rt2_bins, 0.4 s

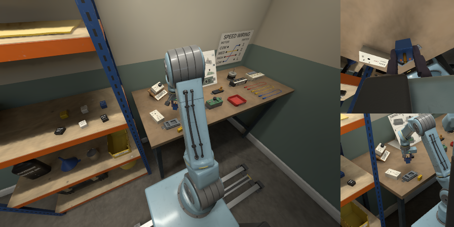R 534 -109 85, 0 1 -100, -60 -80 -1, 29. Camera 14 151 595, 64 -29 -71, -42 -91 0

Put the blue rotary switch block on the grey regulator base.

0 110 136 129 127 129 71 191
